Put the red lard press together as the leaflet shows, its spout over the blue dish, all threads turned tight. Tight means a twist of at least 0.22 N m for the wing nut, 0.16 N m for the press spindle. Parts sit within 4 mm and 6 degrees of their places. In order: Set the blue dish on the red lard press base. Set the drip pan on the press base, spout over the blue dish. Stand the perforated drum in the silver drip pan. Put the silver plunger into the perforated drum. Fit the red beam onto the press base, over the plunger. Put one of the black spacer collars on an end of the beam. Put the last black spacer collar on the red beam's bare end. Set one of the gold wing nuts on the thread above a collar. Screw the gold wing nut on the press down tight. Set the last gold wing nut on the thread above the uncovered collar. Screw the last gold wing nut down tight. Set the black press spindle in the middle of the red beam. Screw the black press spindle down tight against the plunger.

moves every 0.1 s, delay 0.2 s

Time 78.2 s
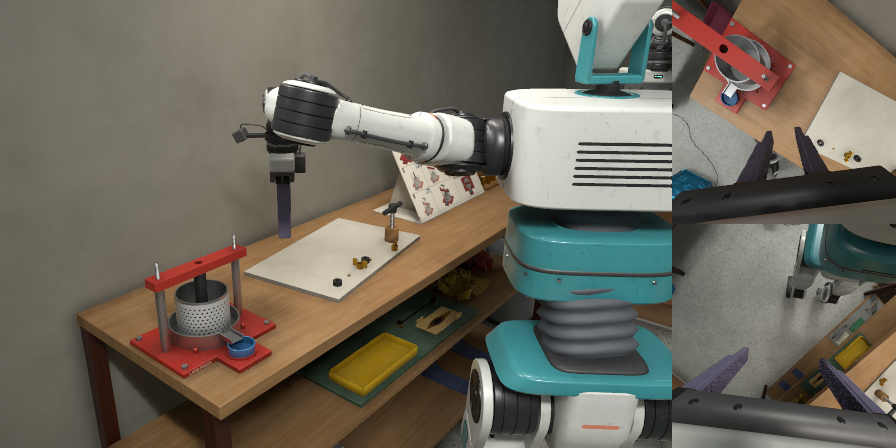C521 R667579567500600500400500505128e731531534 L472615533500600500494500600040e488539460

L519519521500507500500
L524524526500511500500
L526527529500514500500
L527528530500515500500
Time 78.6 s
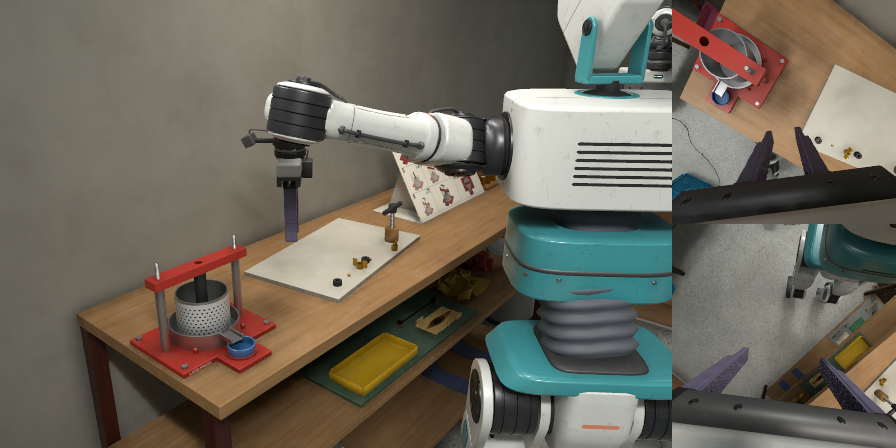C521 R667579566500600500400500505128e731531534 L478622540500600500503500600040e483541468

L527528530501516500500
L527529530501516500500
L526529529500515500500
L523529526500513500500
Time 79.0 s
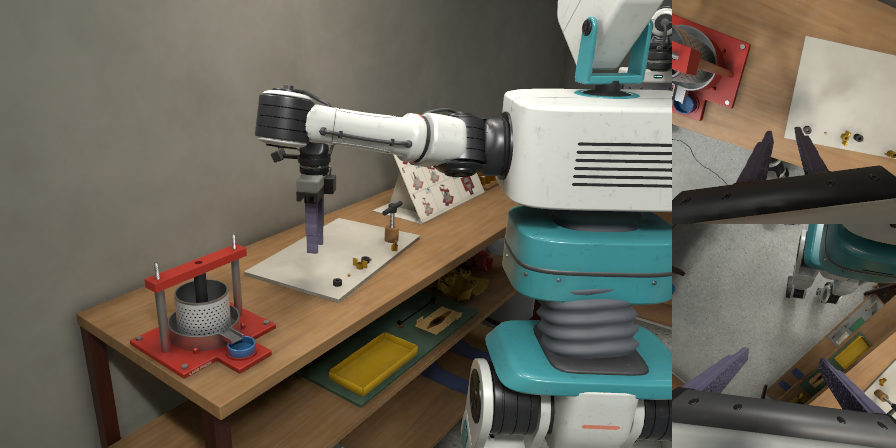C521 R666579567500600500400500505128e731531534 L490634553500600500526500597040e477548484

L516527519501510500500
L510524512501506500500
L505518505501503500500
L503512503
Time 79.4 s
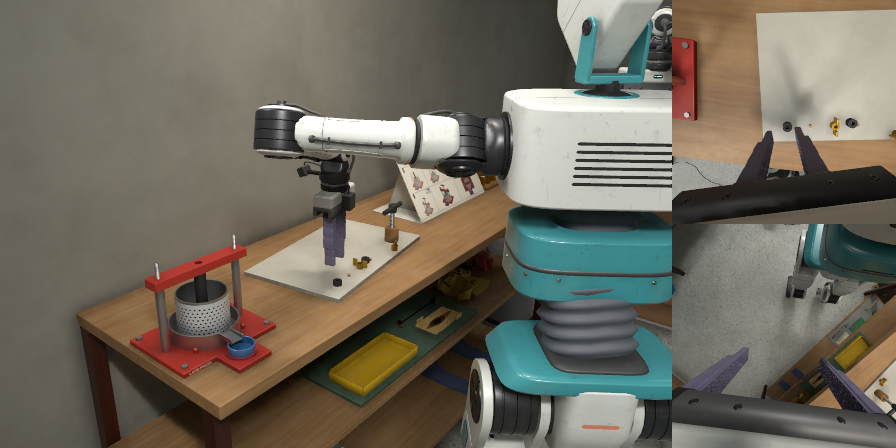C521 R666579567500600500400500505128e731531534 L499647563500600500543500590040e475555497

L501506501500501500500
hold
hold
hold
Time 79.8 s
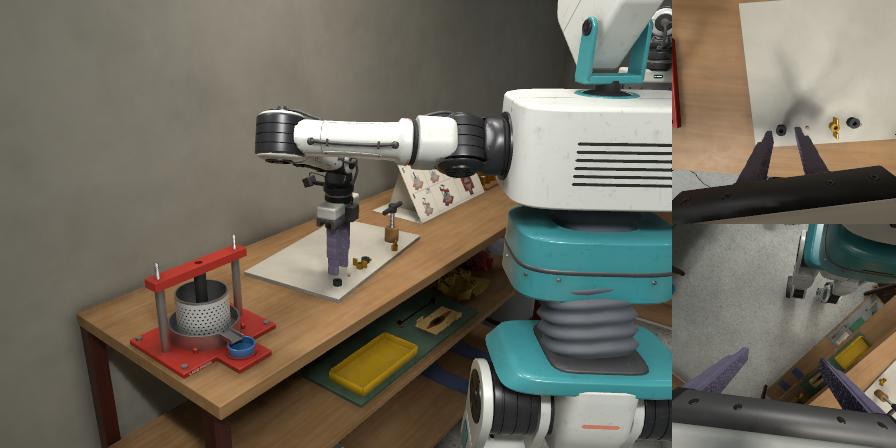C521 R666579567500600500400500505128e731531534 L500651564500600500545500589040e475557499

hold
L499507498
L499514496
L499516496
L499515498
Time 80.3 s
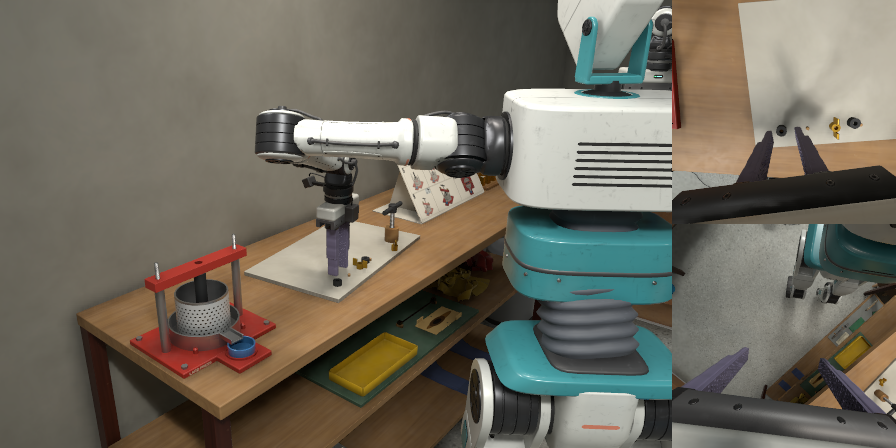C521 R667579566500600500400500505128e731531534 L500654563500600500545500589040e475557499

L500512499
L500508500
hold
L500501500
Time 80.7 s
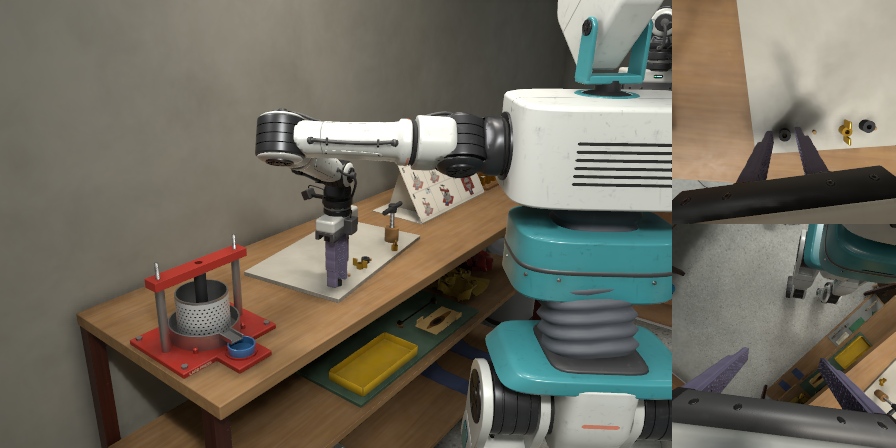C521 R666579567500600500400500505128e731531534 L500659563500600500545500589040e475558500

L500500500500500500460
hold
hold
hold
hold
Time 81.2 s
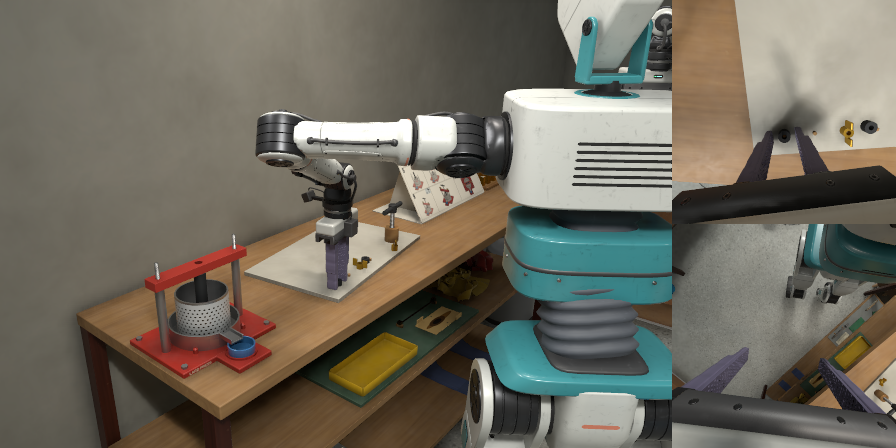C521 R666579567500600500400500505128e731531534 L500660563500600500545500589030e475558500

hold
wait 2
L500490500
L500478499500499500500
L498466496500498500500
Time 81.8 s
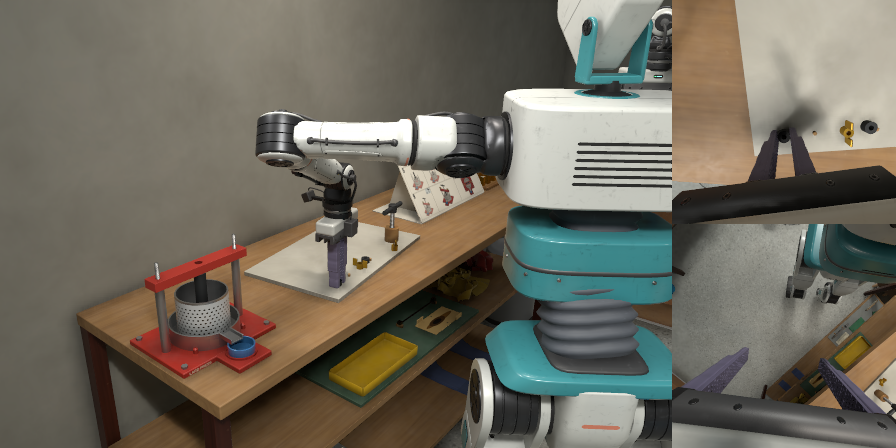C521 R666579567500600500400500505128e731531534 L500660563500600500545500589021e475557500

L495461491500496500500e501488478
L489464481500492500500
L482470471500489499500
L477475464499486499500
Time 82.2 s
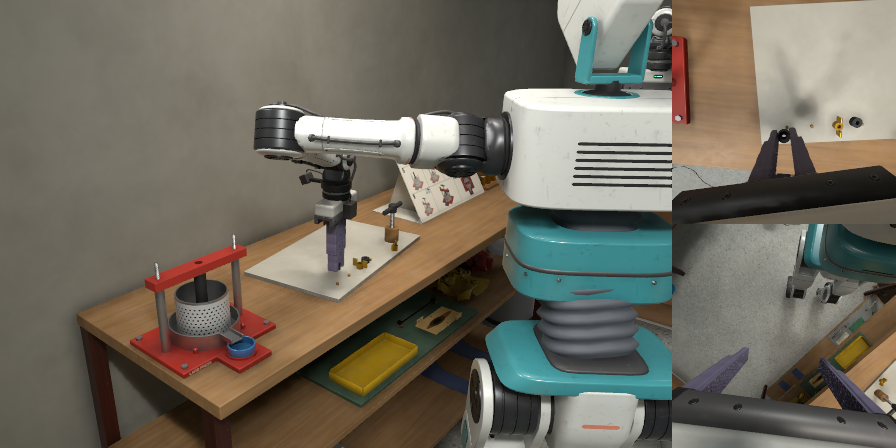C521 R666579567500600500400500505128e731531534 L498644560500600501541499591021e476551490

L475477462499483500500
L473478463499482500500e517482458
L472479464500481500500e519487461
L470479464500479500500
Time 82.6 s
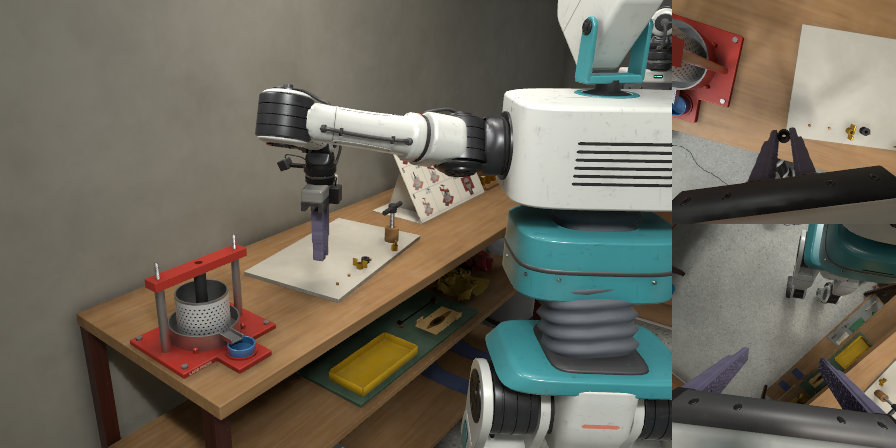C521 R666579566500600500400500505128e731531534 L487633544500600501518499598021e482541470

L469478464499478500500
L468478466499478500500
L467478468499478500500
L465479469500477500500e514495484
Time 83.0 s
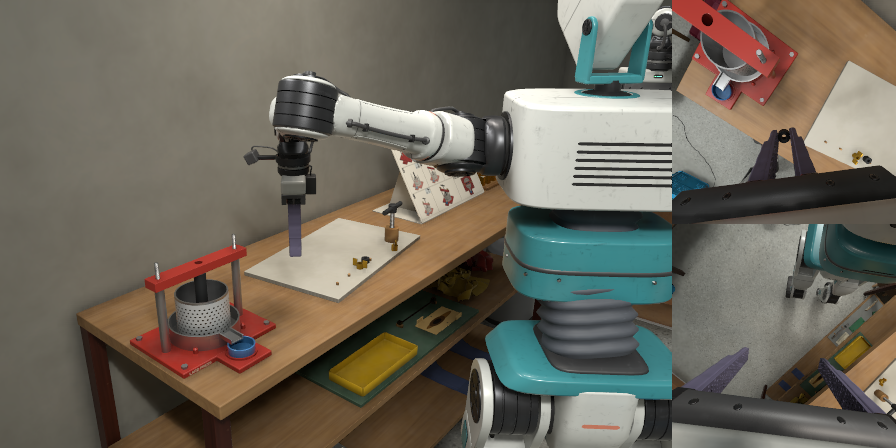C521 R666579566500600500400500505128e731531534 L474623528500600501486499599021e491536456

L464480470500477500500e511496488
L463481470499477500500e508495493
L461482471499478501500e504495498
L460483473499478501500e501496501
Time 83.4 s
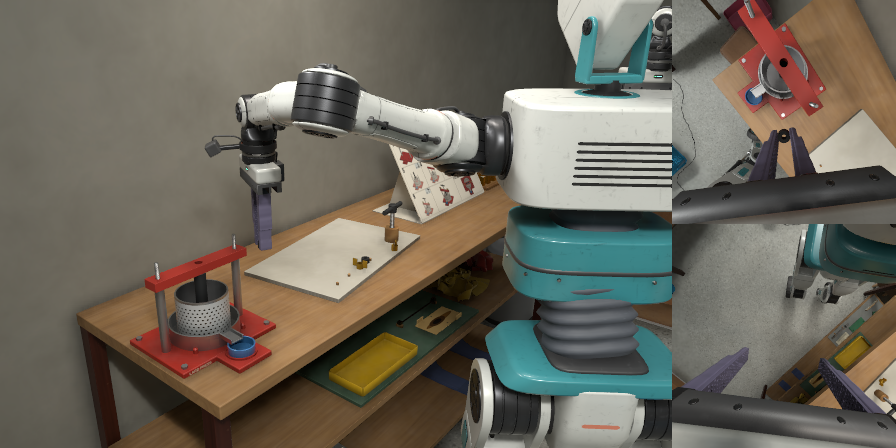C521 R666579566500600500400500505128e731531534 L459614514501600501452499588021e497534450

L459483474499479500500
L458483476500481500500
L458483477500482501500
L459484479499484501500
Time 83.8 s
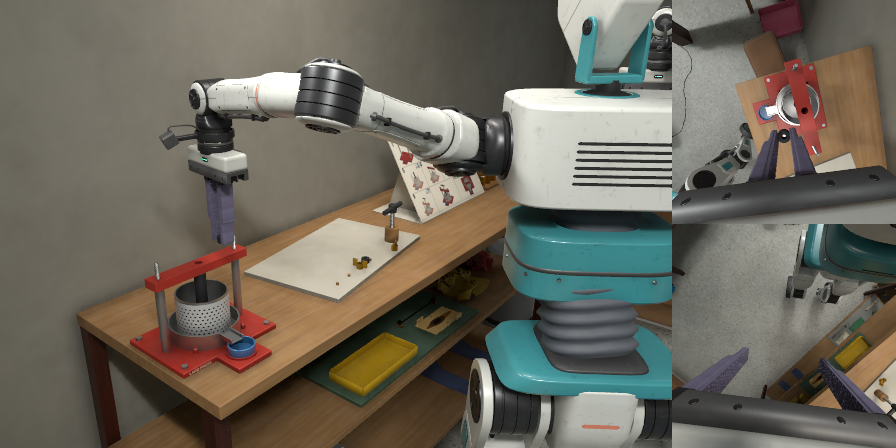C521 R666579566500600500400500505128e731531534 L441606502501600500426500568021e495532452

L460487482499487501500
L466495486500490501500
L474503489500493501500
L484508493499495501500
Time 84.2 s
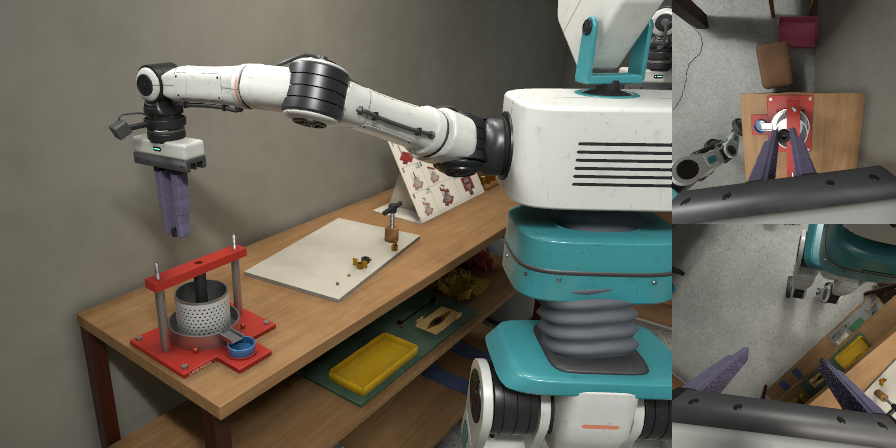C521 R666579567500600500400500505128e731531534 L423600493501600501413500549021e489533461

L492509497
L497506499
hold
L500500500
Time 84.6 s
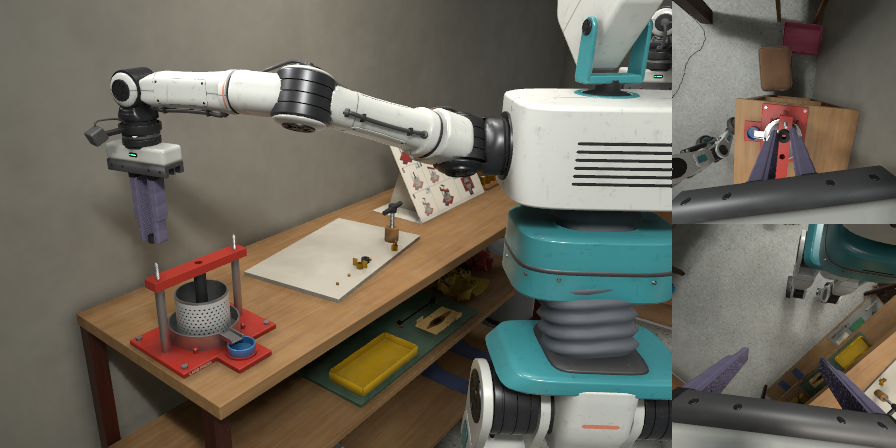C521 R666579567500600500400500505128e731531534 L417603491500600500410500544021e487535463

hold
L500500500500499500500
Le500504498
L500500500500500500500
